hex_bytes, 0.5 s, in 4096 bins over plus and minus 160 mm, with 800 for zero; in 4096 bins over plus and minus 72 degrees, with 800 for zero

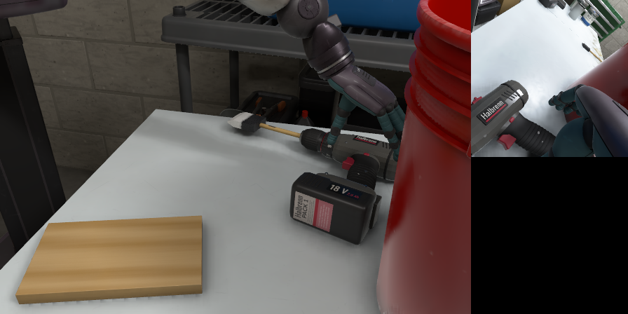R 210 358 609, 1 100 -4, 93 -3 -38, 93, tips 14 -7 124, 21 101 126, 4 101 125, -13 102 122, -28 101 104. Camera 458, -1 53 85, 100 1 0

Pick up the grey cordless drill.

80280682D80080080006E800800800800800800800800800800800800800800800
